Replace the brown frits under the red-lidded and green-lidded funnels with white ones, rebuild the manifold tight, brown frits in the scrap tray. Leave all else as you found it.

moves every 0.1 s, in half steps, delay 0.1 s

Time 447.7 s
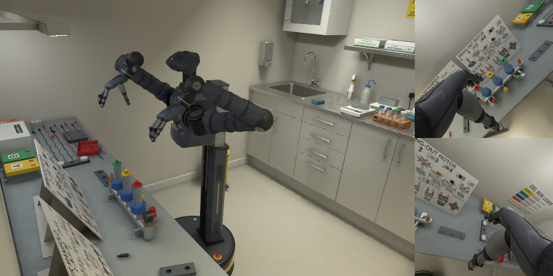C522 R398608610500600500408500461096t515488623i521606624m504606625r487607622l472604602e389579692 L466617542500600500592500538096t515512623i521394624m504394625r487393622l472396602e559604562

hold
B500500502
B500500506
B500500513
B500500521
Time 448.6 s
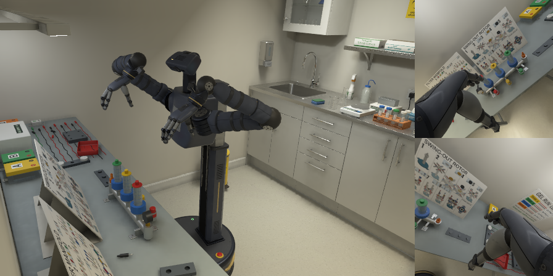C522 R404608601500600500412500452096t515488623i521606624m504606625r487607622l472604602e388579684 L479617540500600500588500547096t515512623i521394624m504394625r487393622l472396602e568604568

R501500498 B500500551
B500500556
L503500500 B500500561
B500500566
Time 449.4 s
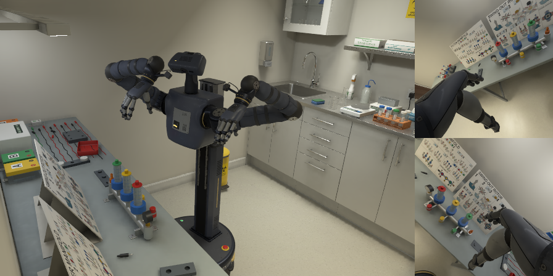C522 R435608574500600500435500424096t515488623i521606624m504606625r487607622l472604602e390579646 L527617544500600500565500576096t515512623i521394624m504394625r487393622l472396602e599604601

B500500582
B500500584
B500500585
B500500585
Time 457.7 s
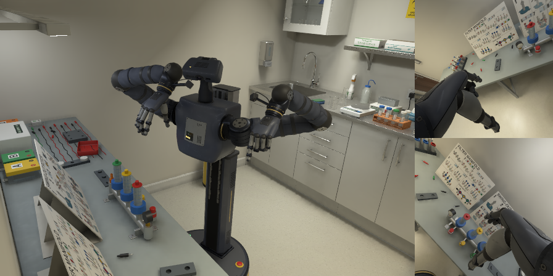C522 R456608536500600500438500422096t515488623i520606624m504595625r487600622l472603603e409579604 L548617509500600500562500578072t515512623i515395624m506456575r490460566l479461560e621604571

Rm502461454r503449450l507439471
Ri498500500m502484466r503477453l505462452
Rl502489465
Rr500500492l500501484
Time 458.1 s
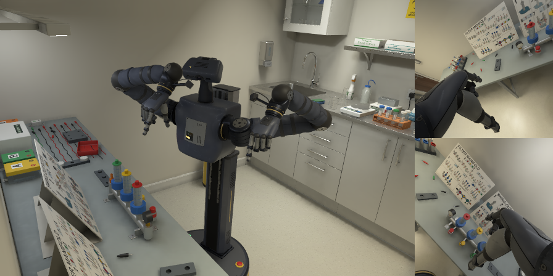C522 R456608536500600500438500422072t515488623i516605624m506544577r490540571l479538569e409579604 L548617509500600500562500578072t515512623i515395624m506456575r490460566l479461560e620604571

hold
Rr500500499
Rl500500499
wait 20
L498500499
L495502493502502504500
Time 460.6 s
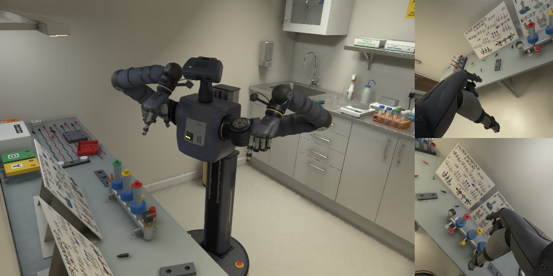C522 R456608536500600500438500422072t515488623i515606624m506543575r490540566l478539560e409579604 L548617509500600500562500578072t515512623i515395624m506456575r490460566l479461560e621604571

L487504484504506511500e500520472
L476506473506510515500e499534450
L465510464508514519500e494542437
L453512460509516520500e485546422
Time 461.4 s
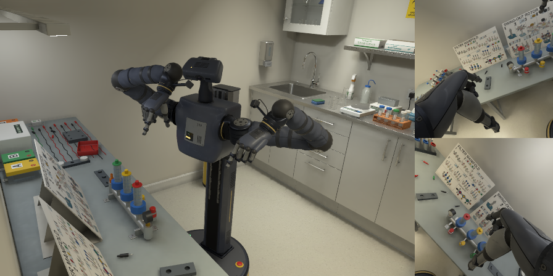C522 R456608536500600500438500422072t515488623i515606624m506543575r490540566l478539560e409579604 L530621496477596515576508564072t515512623i515395624m506456575r490460566l479461560e615618547

L409506474508522512500
L414506480508520509500
L423504488505516507500e447510445
L438502494503512505500e460502460
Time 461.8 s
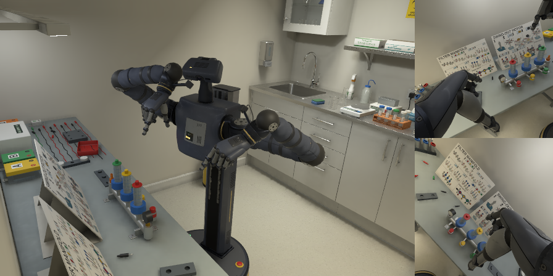C522 R456608536500600500438500422072t515488623i515606624m506543575r490540566l478539560e409579604 L511622491472592526585511552072t515512623i515395624m506456575r490460566l479461560e603624528

Re500496500 L457498499502510504500e471498475
L479500501
L493498499
L500500500
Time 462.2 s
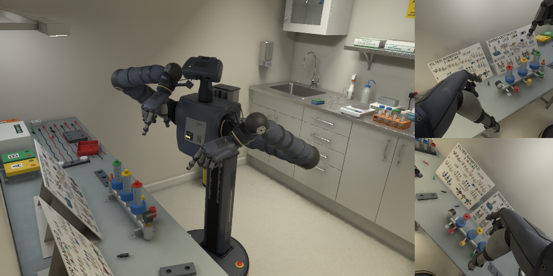C522 R456608536500600500438500422072t515488623i515606624m506543575r490540566l478539560e409578604 L503622491472592528587512547072t515512623i515395624m506456575r490460566l479461560e596624521

hold
hold
hold
hold
R485510503498502499500t500504501i500496501e489500514 L478504505498504499500t500496501i500510502
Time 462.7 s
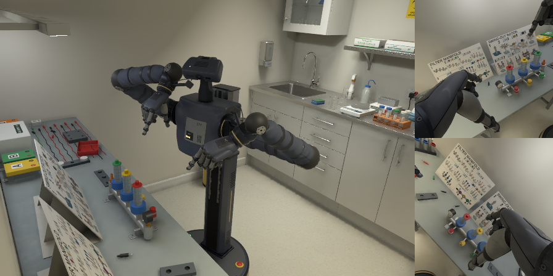C522 R456608536500600500438500422072t515488623i515606624m506543575r490540566l478539560e409578604 L503622490471592528587512548072t515512623i515395624m506456575r490460566l479461560e596624521

R467520510497506498500t500512502i500489502e475494534 L452508513497510495500t500488502i500518502
R439534516494510495500t500511501i500487501e459492555 L414514521493516492500t500489501e439500454
R418546519492514491500t500512500i500487500e443506559 L389518527492520491500t500488500i500511500
R409554525490516490500t500510500i500489500 L377522533492522491500t500490500i500510500
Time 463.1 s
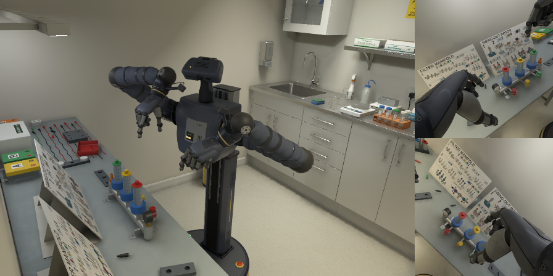C522 R447613538502600497434499425054t515499625i515592626m506543575r490540566l478539560e404577610 L490625493478593527591510539052t515501625i515412626m506456575r490460566l479461560e588625515

R406558525490518490500t500511500i500488500 L374524533492522491500t500489500i500511500
R407558523490518490500t500512500i500488500 L374524530490522490500t500489500i500511500
R409558522492518491500t500510500i500488500 L377522530490522490500t500490500i500505500
R416558523491516493500t500509500i500495500 L381524531492522491500t500490500i500506500
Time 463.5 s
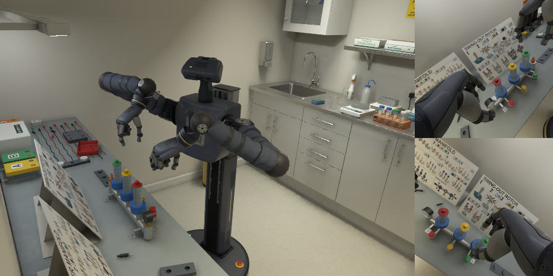C522 R428626543509599489424500435032t515513625i515577625m506543575r490540566l478539560e389586623 L464630500490596524597505523031t515487625i515425626m506456574r490460566l479461560e564625504

R427556521492514494500t500509500i500495500e456556549 L392526529493520492500t500491500
R454548512495508496500t500507499i500489498m500500499r500500499l501500499 L428534520494512495500t500492499i501513498m500500499r500500499l500500499
R482538504t500501500i500497500 L468538508497506498500t500499500i500502500m500501500r500499500e477506500
R503520500t501508498i501493498 L497526500t500499500m500501500r500499500
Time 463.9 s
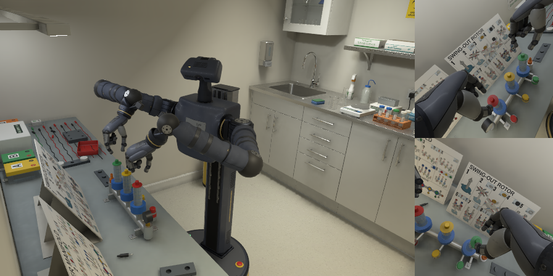C522 R414637546513598483419500441017t515523624i515566625m506543574r490540566l479539560e380597633 L444637505498598521599499510016t515476624i516434625m506456574r490460566l479461559e542624501

Rt500501500i500504501m500500501 Lm500500501r500500501
R503498500
Rt499497501i499504501
R497500500 Ll500500501
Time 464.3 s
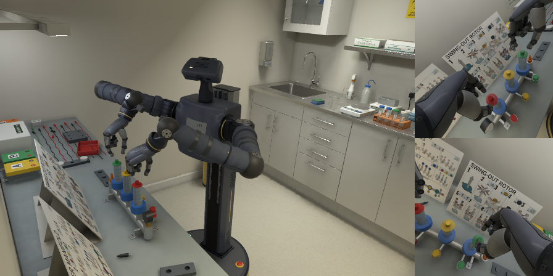C522 R415639546512598483419500441017t516525624i516569626m507543575r490540566l479539559e379598633 L445639505498598521600500510018t515476624i515431626m506457575r490460566l479461559e542625501

hold
R499504502 L497504500
R495514506 L490514500
R491524508 L486524502
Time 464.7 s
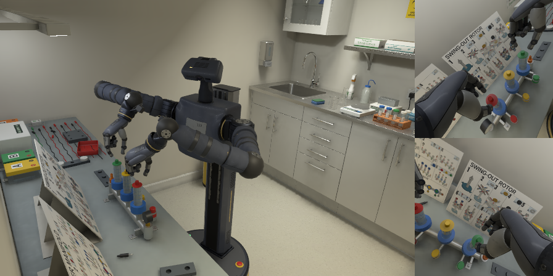C522 R415640546512598483419500441018t515524625i515570625m507543575r490540566l479539559e379598633 L444639505498598521600500510018t515476624i515431626m506457575r490460567l478461560e541625501

R493532505 L492530501
R499532502501500498500 L497532500
R502526501 L501528498
R502518501t500506500i500495500 L503518500t500495500i500506500
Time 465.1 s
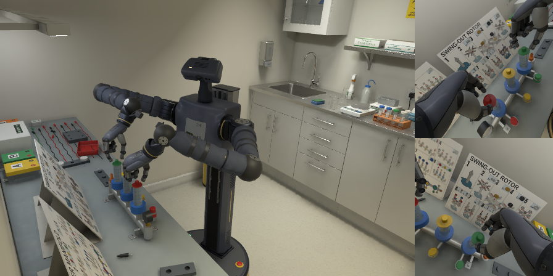C522 R413646547513598484419500441018t515524625i515570625m507543575r490540566l479539559e378602634 L442646505498598521600500510018t515476624i515431626m506457575r490460567l478461560e541628501

L500508500500498500500
Rt500506500i500495500 Lt500495500i500507500
Rt500505500i500495500 Lt500495500i501507500
Rt500504500i500495500 L502500501499502502500i501507500
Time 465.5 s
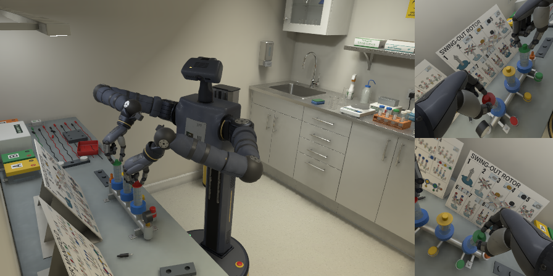C522 R413648547513598484419501441009t515530625i515564626m507543575r490540566l479539559e377603634 L442648505498598521599500511009t515471624i515437626m506457575r490460567l478461560e542629501

Rt500505500i501494500 Lt500495500i501506500
Rt500505500i501494500 L500498500500500500500t500495500
Rt500501499i500498499 Lt499498499i500505498m500500499
Rt500505498i500494498m500500498 Lt500495498i501509497m500500498r500500498l500500498
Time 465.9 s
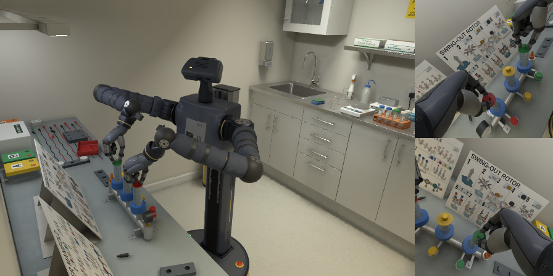C522 R413647547513598484419500441003t515534625i516560626m507543575r490540566l479539559e378603634 L442647505498598521599500510003t515467625i516442627m506457575r490460567l478461560e542629501

Rt501508497i501492497m500500497r500500497l500500497 Lt500493498i501510497m500500497r500500497l501500497
Ri501493498m500500497 Lt501491498m500500497r500500497
R500500500500498500500m500500497r500500497 Lm500500497r500500497l501499497
Rm500500497r500500497l500500498 Lm500500497r500500497
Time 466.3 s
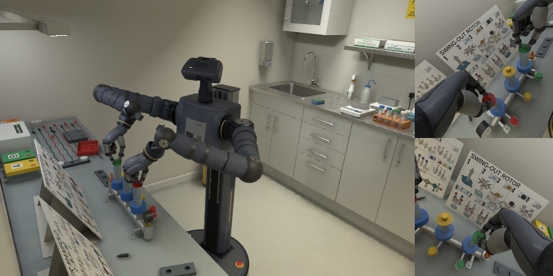C522 R413648547513598484419501441002t515534624i516559626m507543572r490540563l479539557e377603634 L442647505498598521599500510003t515468625i516443626m506456571r490460563l479461557e542629501

Rm500500497l501501498 Lt501492498m500500497r500500497l500500498
Rm500500497r500500497l501501498 Lm500500497r500500497l500500498
hold
R500498500m500500497r499501498l500501498 Lm500500497r500499498l500499498
R500496500 L502496501
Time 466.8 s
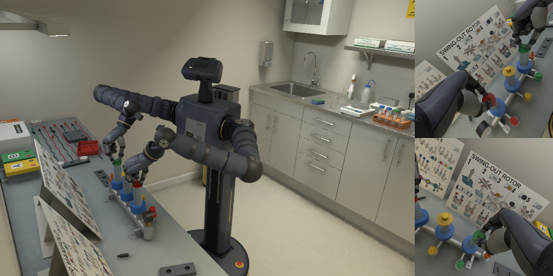C522 R413648547513598484420501440002t515534624i516559626m507544567r491540559l479540554e377603634 L442647505498598521599500510003t515468625i516443626m506456567r490460559l479460554e542629501

R500490500 L502490501
R502484501m500501498r500501499l500500499 L500484500m500499499r499499499l500499499
R502476501 L500476500
R499470502500502500500 L498468499
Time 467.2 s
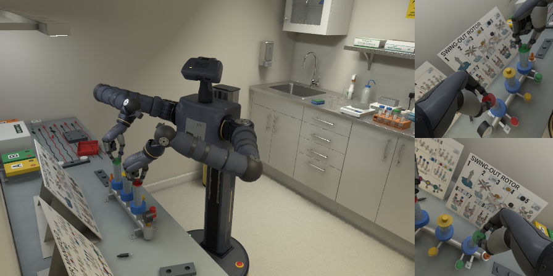C522 R413645547513598484420500440002t515535624i516559626m507544565r490541558l478541552e378602634 L442645505498598521599500510003t515468625i516443626m506455565r490459558l478459552e541629501

R484472508500508500500 L491470483
R461480520500516500500 L481480457
R438488533500528500500 L469496432
R420498543500536500500 L460510415
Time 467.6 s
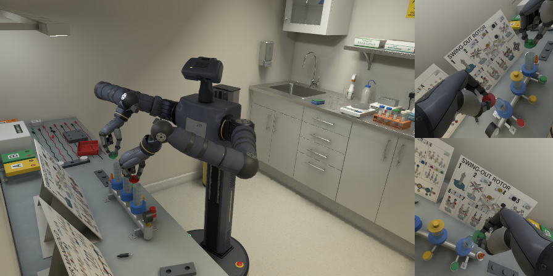C522 R408640550511598483415500448003t515535624i516559626m507545564r490542558l478541552e378600637 L440640499498598521599500510003t515468625i516443626m506455565r490458558l478459552e537626502

R411510547500540500500e489510550 L461534418e449500506
R413528546500540500500e490514545 L468566434e465516505
R426550538500534500500 L480592454
R444574529502526501500 L490606471
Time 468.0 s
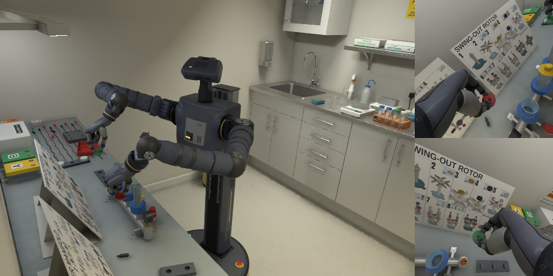C522 R389644560506598480403501474003t515535624i516559626m507545564r490542558l478541552e375602647 L432650483498598521600500510003t515468625i516443626m506455565r490458558l478459552e527626503

R461592520502518501500 L492610484
R477600513500512500500 L496610489
R487604510500508500500 L496604492
R491604508500506500500 L497594495e502538507
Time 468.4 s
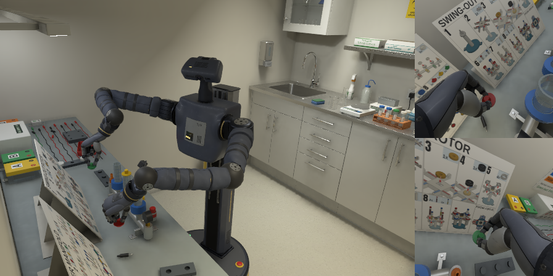C522 R381664564504598480401501487003t515535624i516559626m507545564r490542558l478541552e373611651 L431673480498598521599500510003t515468625i516443626m506455565r490458558l478459552e526638504

R493598505e497534490 L498576496
R495586503499502502500 L500552497500498500500
R496566502499502502500 L500534500
R498546503500502500500 L500528500
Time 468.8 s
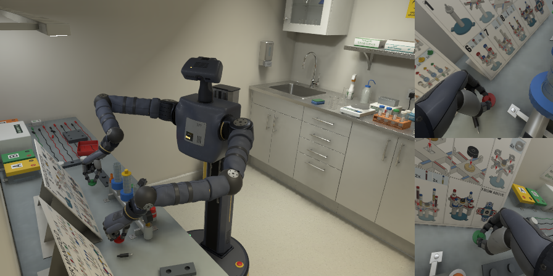C522 R380684565503598479401500489003t515535624i516559626m507545564r490542558l478541552e372619650 L430688479498598521599500511003t515468625i516443626m506455565r490458558l478459552e526645505

R499532502 L500520500
R500528500
R500520500t500503499i500496499 Lt501496499i501504499
R500508500500498500500t499500500i500499500 Lt500499500i500501500
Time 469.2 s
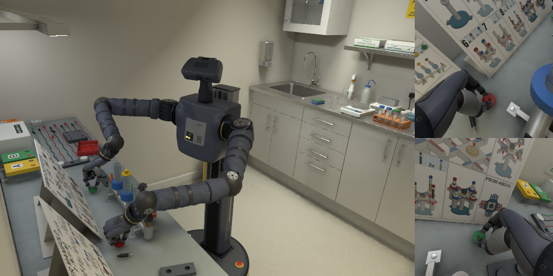C522 R379691565503598480401500490003t515534624i516559626m507545564r490542558l478541552e372623649 L430691479498598521599500511003t515468625i516443626m506455565r490458558l478459552e525647506

Rt500499500i500501500 L502500501500498500500t500502500i500499500
Rt500498500i499503500 Lt500503500i500498500
Rt500497500i499504500 Lt500504500i500496500
Rt500492500i499509500m500500502r500500502l500500502 Lt500507499i499490499m500500502r500500502l500500502
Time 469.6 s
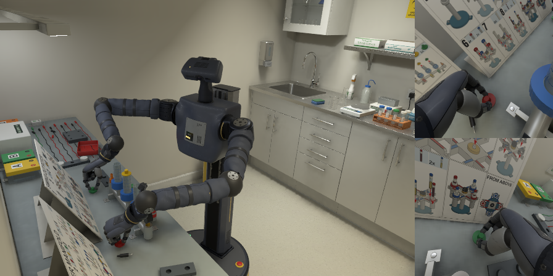C522 R379692565503598479401500489006t515532624i515561626m507545564r490542558l478541552e372624649 L430692479497598521599500512007t515470625i516441626m506455565r490458558l478459552e526647506

Rm500498504r500498503 Lt500507500i499488499m500502504r500502503l501502503
Rm500499503r500499506l500499505 Lt500504500i499492499m500501503r501503504l500501503
R502500501t500498500i500502500m500498504l500499503 Lt500501500m500502504r501502503
Rm500498504r500501503l500500503 L500498500m500501504r500500502l500500502
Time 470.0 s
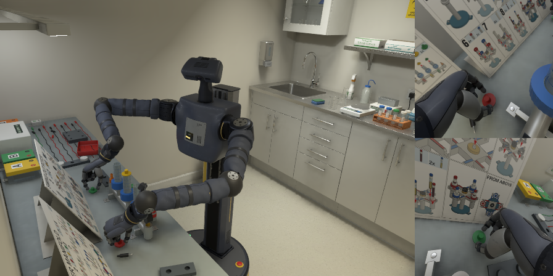C522 R379692565503598479401500489017t515525624i515569626m507543568r490540562l478540556e372624649 L430692479497598521599500512019t515477625i515430625m506457568r490461561l478460555e526647506

R502486501t500499500r500500502l500500502 L499484502500502500500r500500502
R502468504t500498500i500501499m499500502r500500502 L501464506500504500500t500502500i500498500m500500502r500500502l500500502
R515452517499506502500t500490500i500509499 L507446521506518499500t500511500i500489500m500499502
R532442533497512500500t500483500i500516500m500501501l501500501 L516436538511536499500t500516500i500484500r500499502l501501503
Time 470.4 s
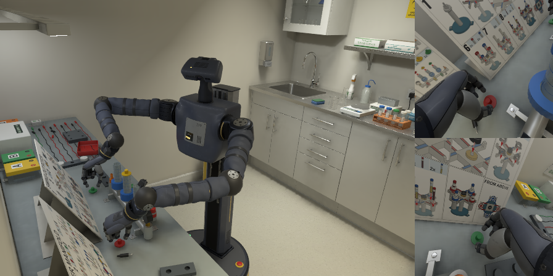C522 R380687566503598479401500489018t515523624i515571625m506542572r490540565l478540558e372623650 L430687480498598521600500509020t515478624i515428625m507458572r490461564l478460557e526646505

R547432547496518499500m500501501 L522432553515552497500m500499502
R556428558496524499500m500502502l501499501 L524428560517560495500i500494500
R566428558494530501500e505456491 L523434564518562494500
R577430551494534501500e514430460 L523442564518560494500
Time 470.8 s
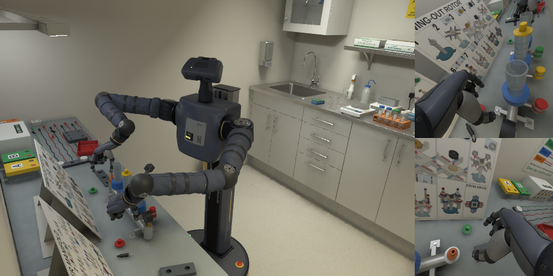C522 R390672576499597475400500505042t515508624i515586626m506543573r490540566l479539559e372618653 L435672491511595530596499471042t515493624i515414625m506457574r490460566l479461560e521640505

R586446530492544501500e530404417 L523472554514546496500
R593466505490554503500e549398373 L522506540510528497500
R587484467491560505500e573406346 L519530528506512499500
R576494433491560505500e596416347 L513536516503504500500
